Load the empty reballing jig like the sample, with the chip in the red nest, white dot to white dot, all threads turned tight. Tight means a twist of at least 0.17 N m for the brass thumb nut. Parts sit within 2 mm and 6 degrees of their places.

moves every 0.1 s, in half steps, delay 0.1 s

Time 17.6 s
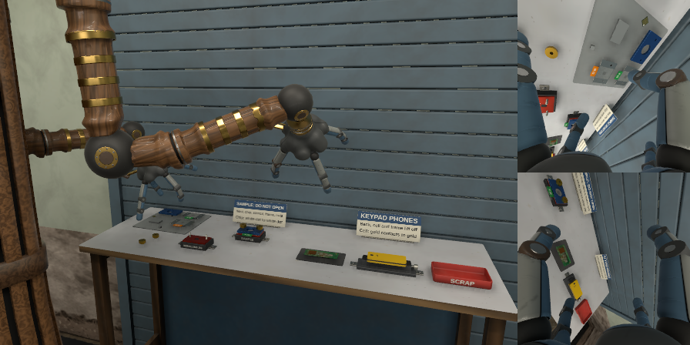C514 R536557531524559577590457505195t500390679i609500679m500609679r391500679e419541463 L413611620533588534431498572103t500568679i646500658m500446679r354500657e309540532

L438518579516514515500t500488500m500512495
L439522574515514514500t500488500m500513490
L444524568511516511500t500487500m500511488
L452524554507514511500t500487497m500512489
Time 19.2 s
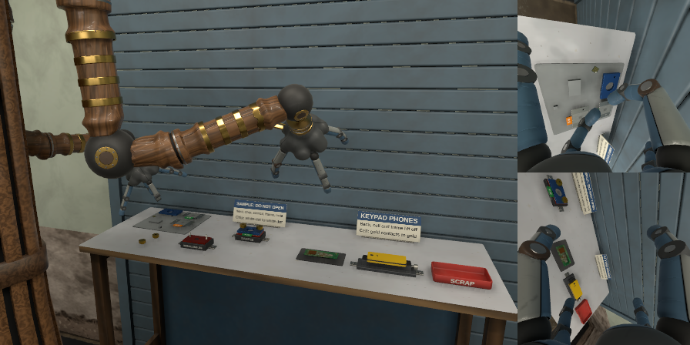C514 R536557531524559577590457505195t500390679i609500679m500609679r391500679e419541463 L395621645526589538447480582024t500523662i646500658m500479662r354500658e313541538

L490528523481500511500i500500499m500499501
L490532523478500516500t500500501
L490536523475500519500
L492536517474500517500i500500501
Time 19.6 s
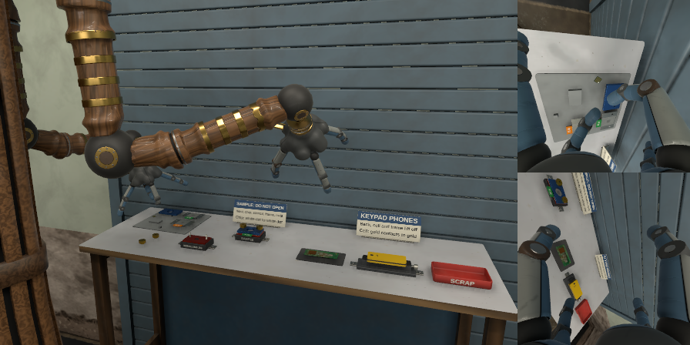C514 R536557531524559577590457505195t500390679i609500679m500609679r391500679e419541463 L392629650516596523449488585025t500522663i645500657m500478663r354500658e325541548

R497498498 L495534513475500516500
L495534509478500516500i500500501r500500499
L495532506480500515500
L496532505486500512500r499500499
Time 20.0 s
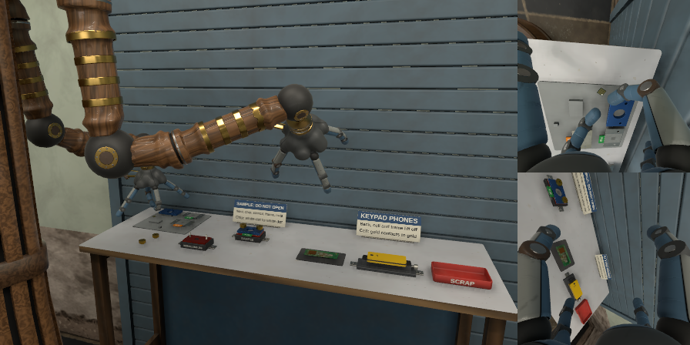C514 R536557531524559577590457505195t500390679i609500679m500609679r391500679e419541463 L391637651504600505450498586025t500522663i646500657m500478663r355500658e338540560

L499532502491500508500
L500528500493500505500
L500522500
L498514499
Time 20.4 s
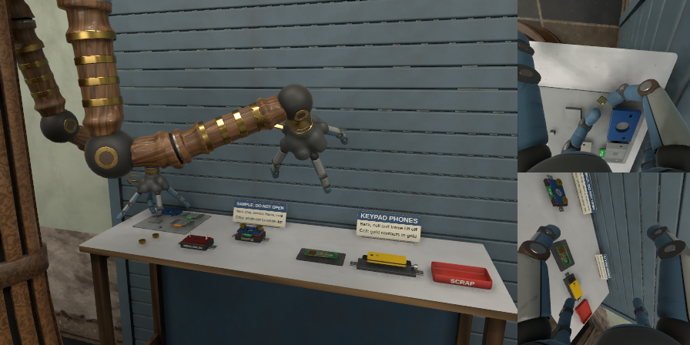C514 R536557531524559577590457505195t500390679i609500679m500609679r391500679e419541463 L391643652500600500450500586025t500522663i645500658m500478663r354500657e343538565

L498504499
hold
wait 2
Lt500496500m500505500
hold
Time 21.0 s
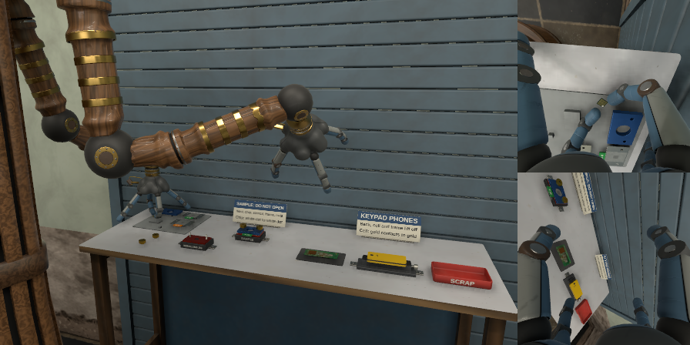C514 R536557531524559577590457505195t500390679i609500679m500609679r391500679e419541463 L391644652500600500450500586024t500522663i645500658m500479663r354500657e344538566

Lt500495500
Lt500496500m500505500
Lt500496500
Lt500496500m500504500
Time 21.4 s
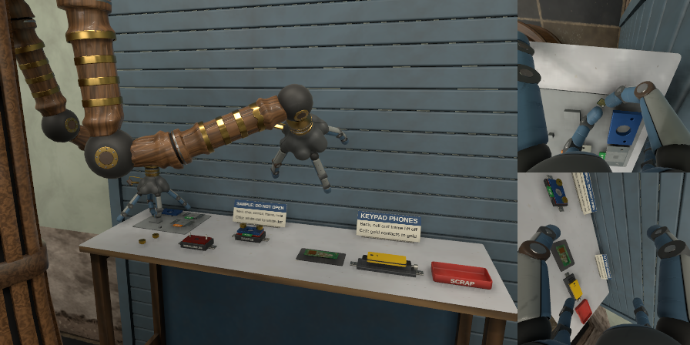C514 R536557531524559577590457505195t500390679i609500679m500609679r391500679e419541463 L391644652500600500450500586012t500516662i645500658m500485662r354500657e344538566

Lt500496501m500504501
Lt500496501m500504501
Lt500500499m500502498r501500501
Lt500498496i497500502m500505495r506500505
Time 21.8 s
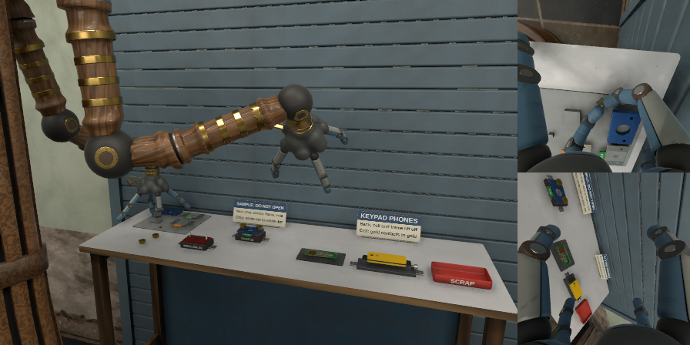C514 R536557531524559577590457505195t500390679i609500679m500609679r391500679e419541463 L391644652500600500450500586007t500512664i645500658m500487664r354500657e344538566

Lt500496497i493500506m500506496r507500506
Lt500496499i491500507m500505498r508500506
L498496499i494500505r508500506
L498492499i497500502m500506497r508500506
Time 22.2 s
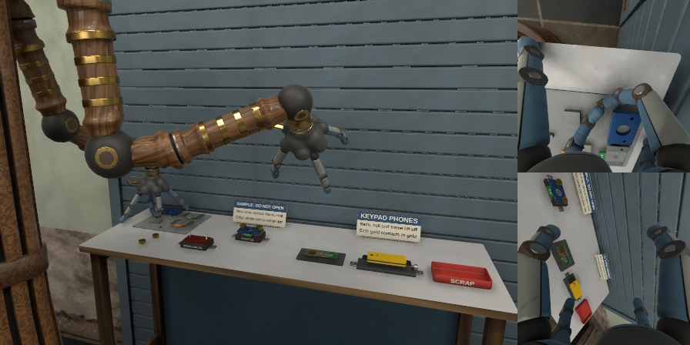C514 R536557531524559577590457505195t500390679i609500679m500609679r391500679e419541463 L391644652500600500450500586006t500512663i634500667m500487663r363500664e344538566

L498488499i499500501r508500505
L498482499r508500505
L498474499i501500499r508500505
L498464499r507500504
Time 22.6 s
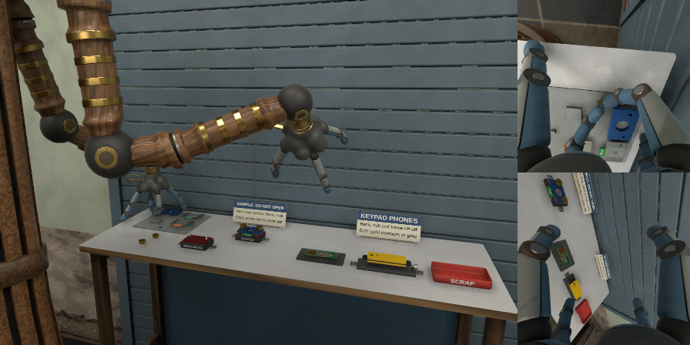C514 R536557531524559577590457505195t500390679i609500679m500609679r391500679e419541463 L391640652500600500450500586006t500513663i632500669m500487663r372500671e342538565

L498454499500496500500r507500504
L498446499501490498500
L500448497501482498500
L499458494502472497500
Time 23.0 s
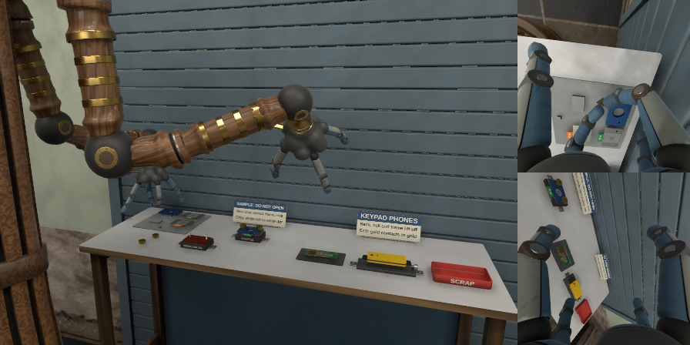C514 R536557531524559577590457505195t500390679i609500679m500609679r391500679e419541463 L391629651501600501443500582006t500513663i628500672m500487663r379500674e340539562

L502466491505466497500
L507470488507464495500
L509474482505466494500
L510476480506466492500
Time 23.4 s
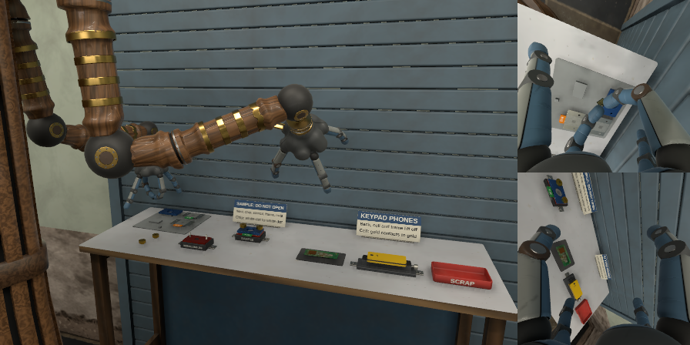C514 R536557531524559577590457505195t500390679i609500679m500609679r391500679e419541463 L393622649504600506423499564006t500513663i628500672m500487663r379500674e335540557

L512478479505466491500
L513480477506466489500
L514484475506466489500
L515486474504468488500
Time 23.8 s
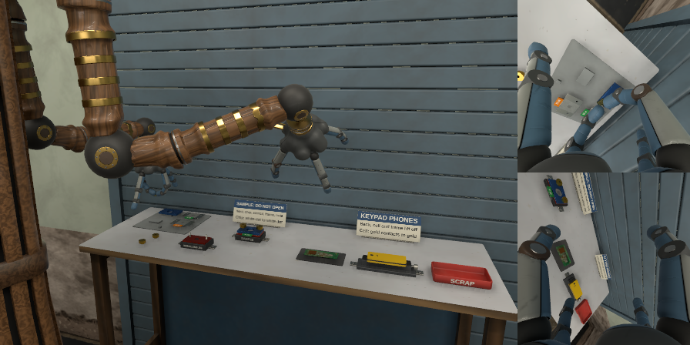C514 R536557531524559577590457505195t500390679i609500679m500609679r391500679e419541463 L396618644508599513409503541006t500513663i628500672m500487663r379500674e329541551

L515486474504468488500
L515488474505468487500
L515490474504468485500
L514492473502468484500
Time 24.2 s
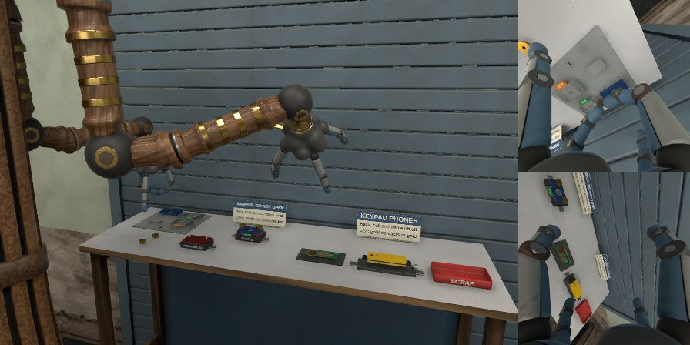C514 R536557531524559577590457505195t500390679i609500679m500609679r391500679e419541463 L400615639514597519402511517006t500513663i628500672m500487663r379500674e323542546

L515494474502468484500
L515496474501468483500
L517494472499470482500
L515496471499470482500
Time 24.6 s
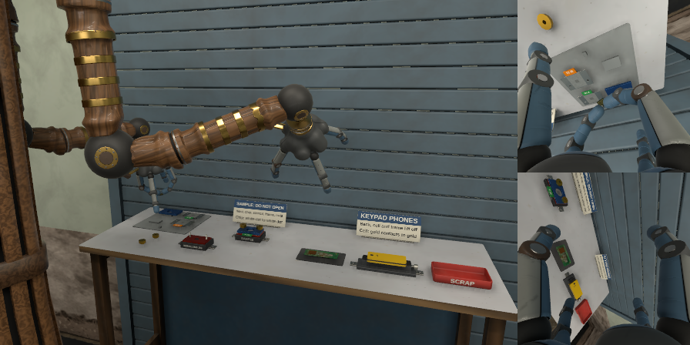C514 R536557531524559577590457505195t500390679i609500679m500609679r391500679e419541463 L404614634520595524403522496006t500513663i628500672m500487663r379500674e319541542

L514496473498470483500
L515496474498470483500
L517498472496470482500
L517500472495470481500
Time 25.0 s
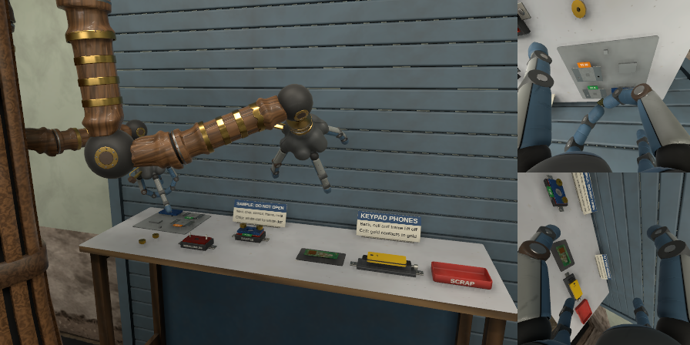C514 R536557531524559577590457505195t500390679i609500679m500609679r391500679e419541463 L408614628526592528410534473006t500513663i628500672m500487663r379500674e314541538

L517498472495470481500
L514500473492470481500
L515500474492472481500
L515502474492472481500
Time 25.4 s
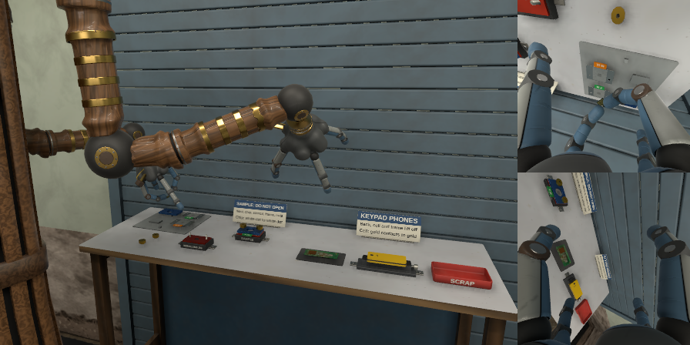C514 R536557531524559577590457505195t500390679i609500679m500609679r391500679e419541463 L413613621533589530427545448006t500513663i628500672m500487663r379500674e310540533

L517502472488472483500
L517502472487472485500
L517502475485470486500
L517502472484472488500
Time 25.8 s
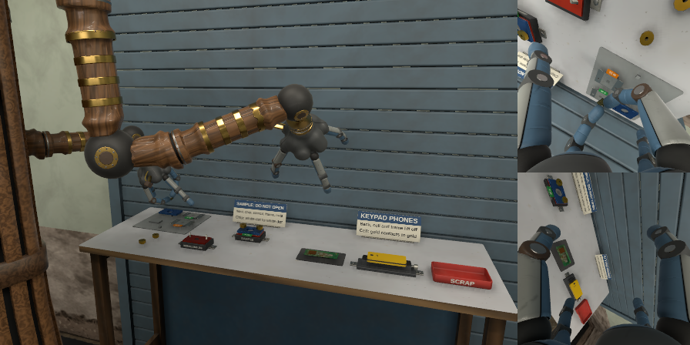C514 R536557531524559577590457505195t500390679i609500679m500609679r391500679e419541463 L417614615537588530447546429006t500513663i628500672m500487663r379500674e310540531

L517502472483472489500
L515504474482470491500
L517504475482472494500
L517504475481472495500
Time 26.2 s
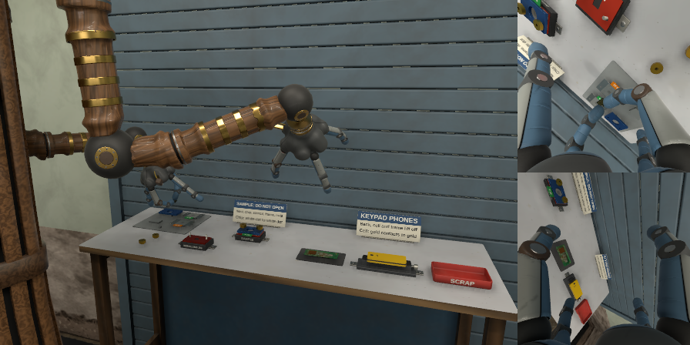C514 R536557531524559577590457505195t500390679i609500679m500609679r391500679e419541463 L422615609537589526468538414006t500513663i628500672m500487663r379500674e312540530

L517506475480470497500
L517506475481470498500
L517506475481470498500
L517506475480470500500
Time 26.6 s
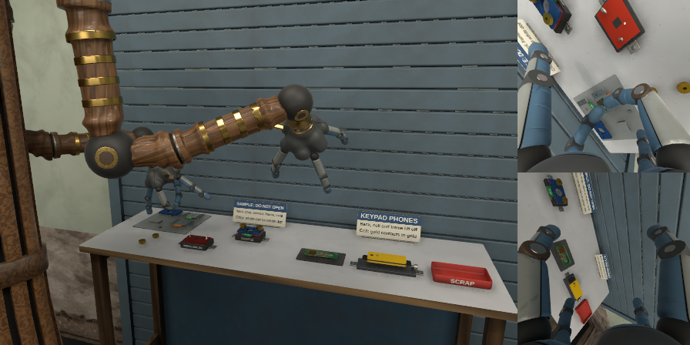C514 R536557531524559577590457505195t500390679i609500679m500609679r391500679e419541463 L426617604533592521491525404006t500513663i628500672m500487663r379500674e316541532

L515506474482470501500
L517506475483470502500
L517508475483470502500
L516508477482468504500
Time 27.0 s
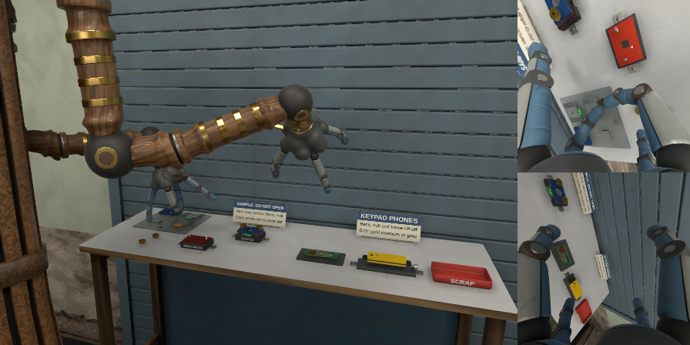C514 R536557531524559577590457505195t500390679i609500679m500609679r391500679e419541463 L430619598527595515514512402006t500513663i628500672m500487663r379500674e320541536

L517508475483468505500
L517510475486470505500
L516508477486470505500
L514510475485468506500
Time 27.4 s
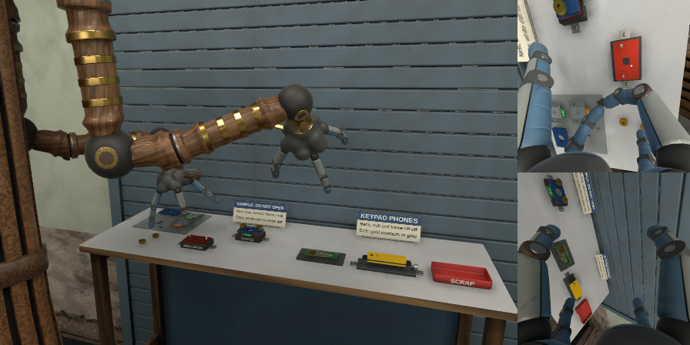C514 R536557531524559577590457505195t500390679i609500679m500609679r391500679e419541463 L433621593521597511535503406006t500513663i628500672m500487663r379500674e325541539

L516510477487466507500
L517512475489468507500
L512508481492476504500
L503502492496488502500
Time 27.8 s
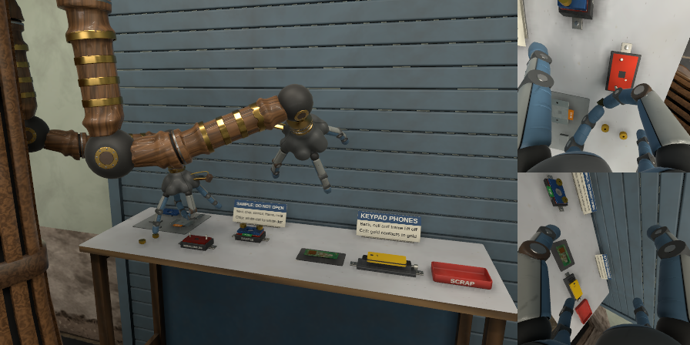C514 R536557531524559577590457505195t500390679i609500679m500609679r391500679e419541463 L437624587514599506558497419006t500513663i628500672m500487663r379500674e331541545

hold
Lt500496497i504500497m502505497
hold
L502502494497492500500
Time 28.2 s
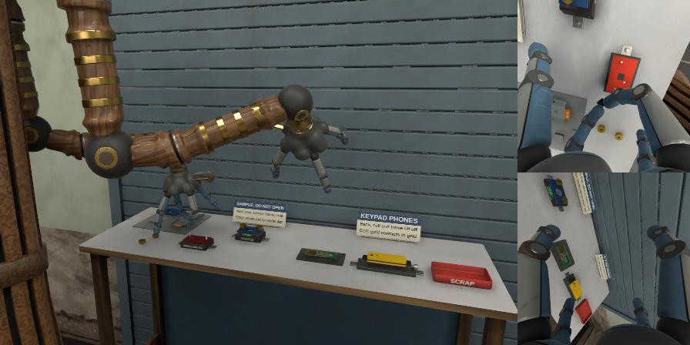C514 R536557530524559577590457505195t500390679i609500679m500609679r391500679e419541463 L437624587513599506559497420006t500512663i627500672m501487663r379500674e332541545

L510508485493478505500m499505497
L516512480492470507500
L517514478494466508500
L514516475494466508500
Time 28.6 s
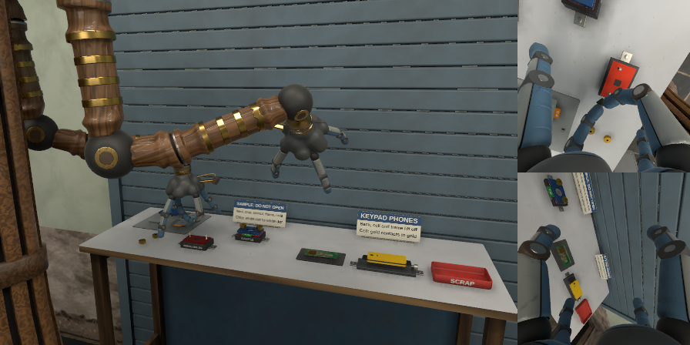C514 R536557531524559577590457505195t500390679i609500679m500609679r391500679e419541463 L441627583507600503575497434006t500512663i627500672m502487664r379500674e337541549

L516514477495466506500
L514514478495466506500
L513514480496468505500
L512514481498472503500
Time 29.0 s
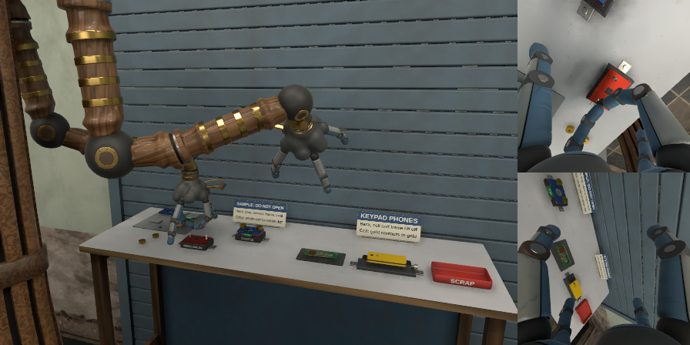C514 R536557531524559577590457505195t500390679i609500679m500609679r391500679e419541463 L444630578501600501590499456006t500512663i627500672m502487664r379500674e344540553

L508512483498476503500
L506506489499486502500m498505496
L500502497500494500500
L496500499
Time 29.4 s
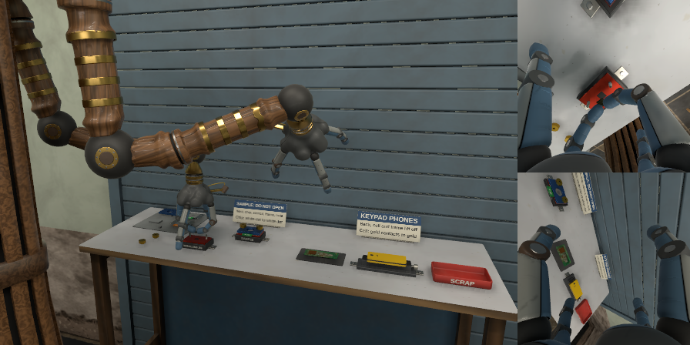C514 R536557531524559577590457505195t500390679i609500679m500609679r391500679e419541463 L446632576499600501595501468006t500512663i627500672m501487664r379500674e346539554

hold
hold
L497500500
L496504502498502499500
L496508502
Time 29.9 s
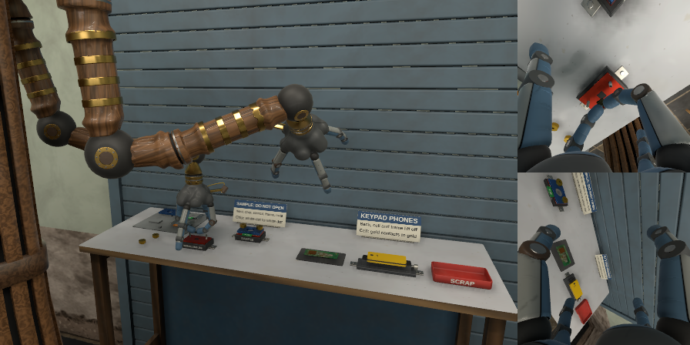C514 R536557531524559577590457505195t500390679i609500679m500609679r391500679e419541463 L446633576500600500595500467006t500512663i627500672m501487664r379500674e346539554

L497512500m497506496
L497514500
L497514500
L498514499
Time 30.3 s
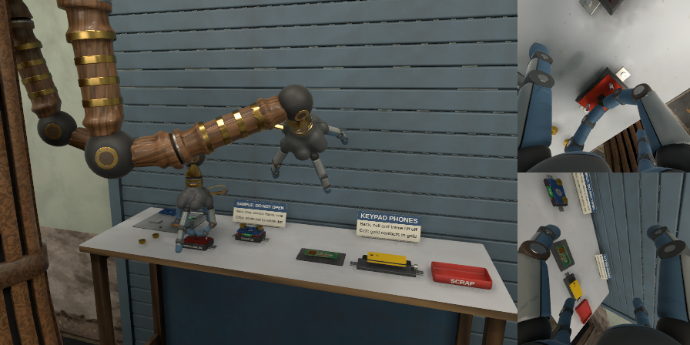C514 R536557531524559577590457505195t500390679i609500679m500609679r391500679e419541463 L445636576500600500594500467006t500512663i627500672m499487664r379500674e347539554

L498514499
L497508500
hold
hold
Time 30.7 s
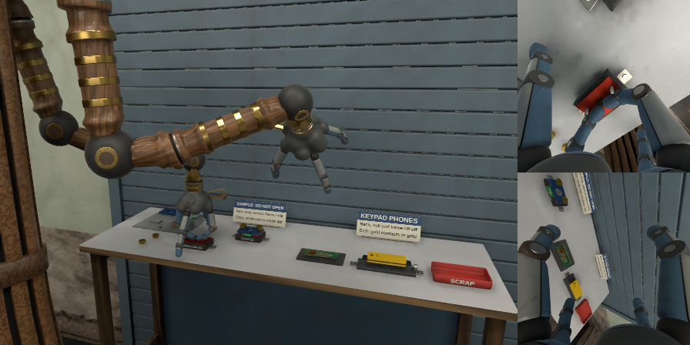C514 R536557531524559577590457505195t500390679i609500679m500609679r391500679e419541463 L446638576500600500594500467006t500512663i627500672m499487663r379500674e347539555

Lt500498498i504500497m501504497
Lt500499499i501500499m500501499
Lt500501500i501500500m500499500
Lm500498500
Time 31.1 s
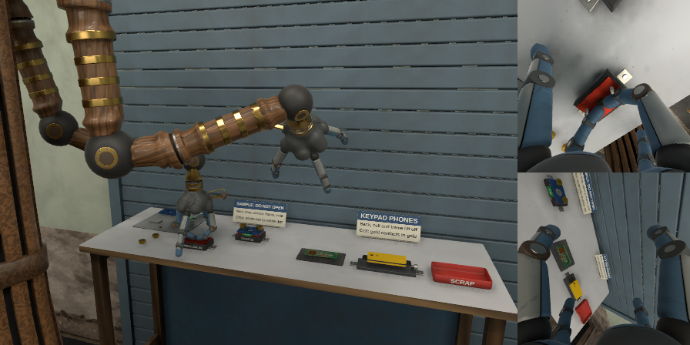C514 R536557531524559577590457505195t500390679i609500679m500609679r391500679e419541463 L446638576500600500594500467006t500512663i625500674m499487663r379500674e347539555

Lt500503500m500497500
Lt500503500i501500499m500497500
Lt500506500i504500497m500494500r494500497
Lt500508500i512500492m501493500r485500491
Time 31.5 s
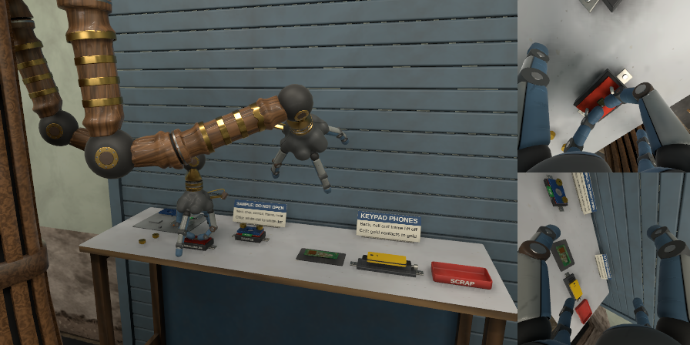C514 R536557531524559577590457505195t500390679i609500679m500609679r391500679e419541463 L446638576500600500594500467012t500515663i627500672m499484663r379500674e347539555

Lt500506500i515500489r484500490
Li513500490r484500489
Li508500493r489500491
Li505500495r492500494
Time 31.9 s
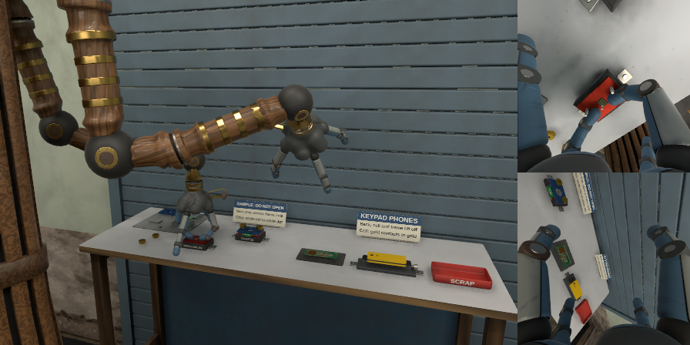C514 R536557531524559577590457505195t500390679i609500679m500609679r391500679e419541463 L446638576500600500594500467025t500522663i642500661m500478663r358500661e347539555

L497494500i503500497r497500497
L497486500r495500496
L497478500
L496466499
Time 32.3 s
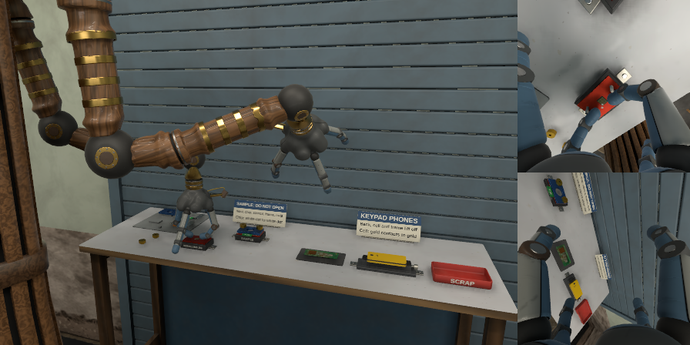C514 R536557531524559577590457505195t500390679i609500679m500609679r391500679e419541463 L446636576500600500594500467025t500522663i645500658m500478663r355500659e347539554

L496456499
L497460500
L497470500
L497482500
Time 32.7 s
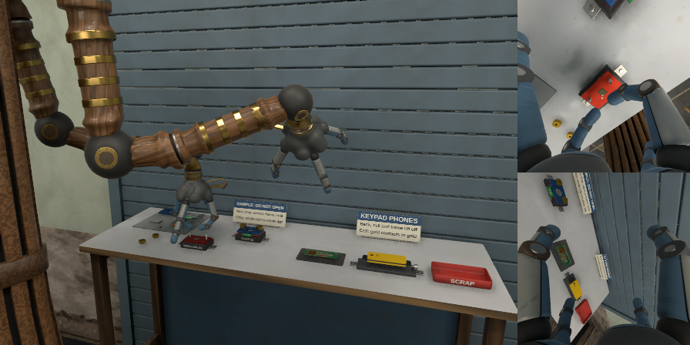C514 R536557530524559577590457505195t500390679i609500679m500609679r391500679e419541463 L445627576500600500594500467025t500522663i645500658m500478663r354500657e345539553

hold
hold
hold
L498516499
L498534499
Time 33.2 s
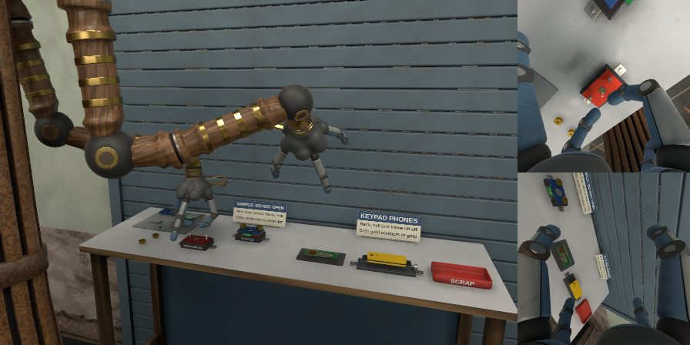C514 R536557531524559577590457505195t500390679i609500679m500609679r391500679e419541463 L445627576500600500594500467025t500522663i645500658m500478663r354500657e345539553

L497542500500498500500
L497542500
L497532500
L498520499
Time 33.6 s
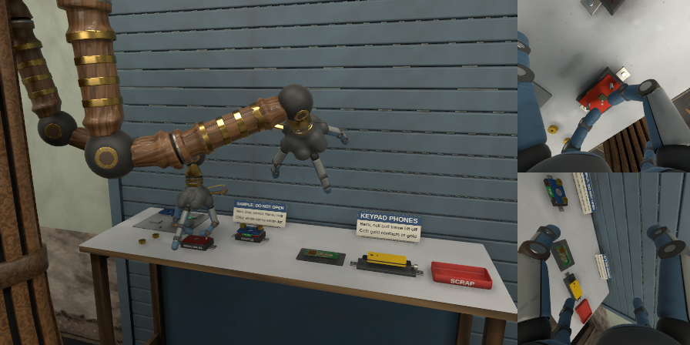C514 R536557531524559577590457505195t500390679i609500679m500609679r391500679e419541463 L445637576499600500595501468025t500522663i645500658m500478663r354500657e347539555

L498510499
hold
L496500499
hold
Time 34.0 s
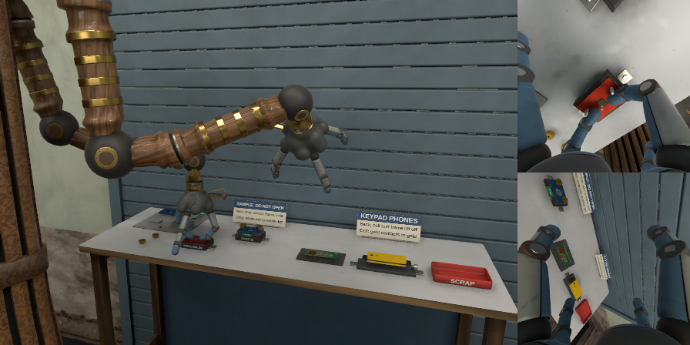C514 R536557530524559577590457505195t500390679i609500679m500609679r391500679e419541463 L446639576500600500595500468025t500522663i645500658m500478663r354500657e348539555

Lt500498500m500503500
Lt500495500m500505500
hold
Lt500495500m500505500
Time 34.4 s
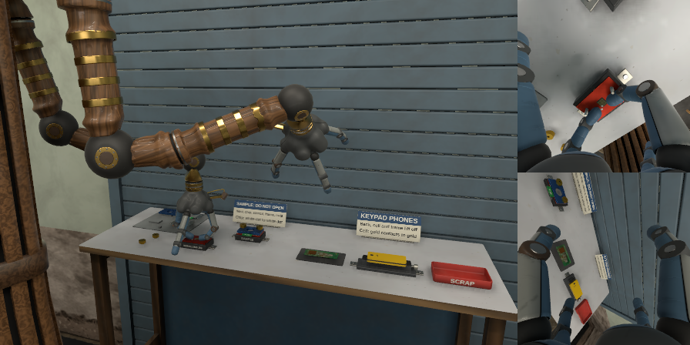C514 R536557531524559577590457505195t500390679i609500679m500609679r391500679e419541463 L445639576500600500595500468016t500518662i645500658m500482663r354500657e348539555

Lt500495500m500505500
hold
Lt500496500m500504500
Lt500500499m500501500
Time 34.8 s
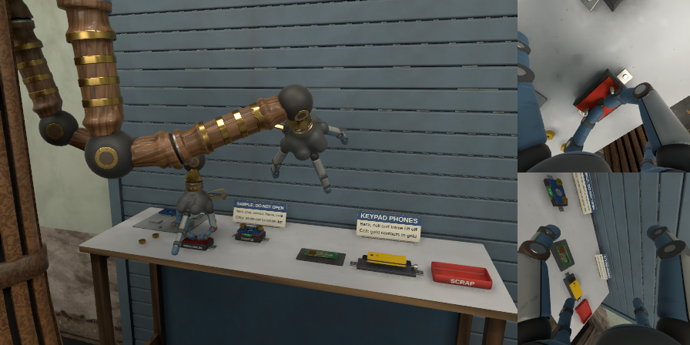C514 R536557530524559577590457505195t500390679i609500679m500609679r391500679e419541463 L445638576500600500595500468009t500514663i645500658m500486663r354500657e348539555

Lt500498498i497500503m500504497r503500503
Lt500497497i493500506m500505496r507500506
Li492500506r507500506
Li492500506r508500506
